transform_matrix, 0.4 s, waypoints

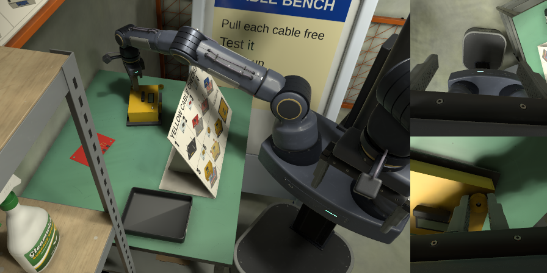R 176 -802 82, -1 0 -100, -43 -90 1, 23. L 436 90 510, 0 0 -100, 0 -100 0, 110. Base. Camera 828 98 987, -52 -42 -74, -66 75 4
right matrix: 0.903 -0.430 -0.005 0.176 -0.430 -0.903 -0.003 -0.802 -0.003 0.005 -1.000 0.082; gripper: 0.023
left matrix: 1.000 0.000 -0.002 0.436 0.000 -1.000 0.001 0.090 -0.002 -0.001 -1.000 0.510; gripper: 0.110
base: 0.000 0.000 0.000

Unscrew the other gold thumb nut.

right matrix: 0.888 0.459 -0.005 0.175 0.459 -0.888 -0.004 -0.802 -0.007 0.001 -1.000 0.082; gripper: 0.000
left matrix: 1.000 0.000 -0.002 0.437 0.000 -1.000 0.003 0.090 -0.002 -0.003 -1.000 0.510
